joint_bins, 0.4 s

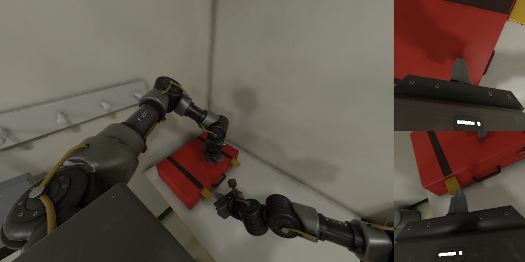R joints 71 5 -108 108 -23 -40 -88, 401 163 935, 25 70 -67, 94 -34 0, 0. L joints 98 30 -125 103 -65 -14 -25, 542 291 935, 19 17 -97, -10 -98 -19, 0. Torso joints 819. Base. Head 38 38. Camera 118 53 1528, 62 49 -62, 62 -79 0

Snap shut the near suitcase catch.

124 122 128 120 134 130 120 0 125 130 128 126 132 127 124 1 127 128 128 128 128 128
